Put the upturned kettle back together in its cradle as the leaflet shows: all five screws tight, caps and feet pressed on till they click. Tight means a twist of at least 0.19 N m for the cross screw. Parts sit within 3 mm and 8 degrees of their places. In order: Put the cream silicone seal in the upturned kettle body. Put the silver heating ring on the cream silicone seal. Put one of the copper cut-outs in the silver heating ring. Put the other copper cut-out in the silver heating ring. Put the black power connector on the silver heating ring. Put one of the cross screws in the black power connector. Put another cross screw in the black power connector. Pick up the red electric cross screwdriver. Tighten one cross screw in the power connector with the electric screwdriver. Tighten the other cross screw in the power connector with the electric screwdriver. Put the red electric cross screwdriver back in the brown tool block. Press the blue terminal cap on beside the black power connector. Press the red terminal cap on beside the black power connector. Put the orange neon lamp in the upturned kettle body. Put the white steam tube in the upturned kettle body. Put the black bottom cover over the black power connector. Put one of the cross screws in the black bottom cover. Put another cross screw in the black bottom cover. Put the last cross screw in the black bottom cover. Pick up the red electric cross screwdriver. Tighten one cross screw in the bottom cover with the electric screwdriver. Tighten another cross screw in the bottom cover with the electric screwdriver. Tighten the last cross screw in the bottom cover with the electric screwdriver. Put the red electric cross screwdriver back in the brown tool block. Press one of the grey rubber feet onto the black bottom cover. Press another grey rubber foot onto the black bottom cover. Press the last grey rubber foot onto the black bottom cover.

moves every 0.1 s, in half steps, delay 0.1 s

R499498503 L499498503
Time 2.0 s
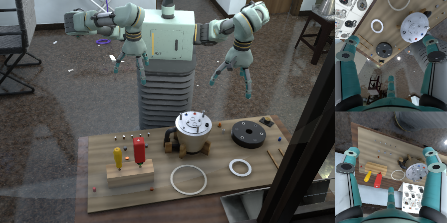C541 R470666510500600500600500496142t500418647i571541647m429541647e409628538 L565655476500600500400500504142t500582647i571459647m429459647e591615540

B502497505
B509490517
B518480534
B527471549
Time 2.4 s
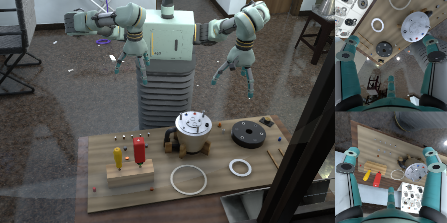C541 R473666505500600500600500503142t500418647i571541647m429541647e409628531 L570655477500600500400500497142t500582647i571459647m429459647e590615541

B533465562
B539460570
B541458574
B540459573
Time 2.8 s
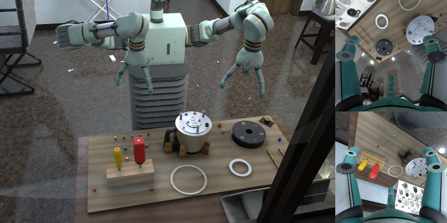C541 R478666483500600501598500522142t500418647i571541647m429541647e411628500 L578656475500600500402500478142t500582647i571459647m429459647e587615543

B536463568
B531468557
B523475543
B514485526
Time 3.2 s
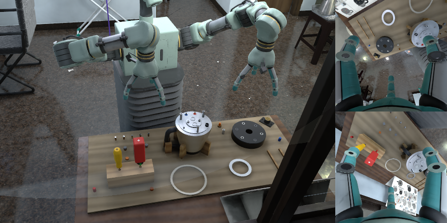C541 R486666470500600501593500536142t500418647i571541647m429541647e419628474 L587656477500600500407500464142t500582647i571459647m429459647e585615546

hold
hold
hold
hold
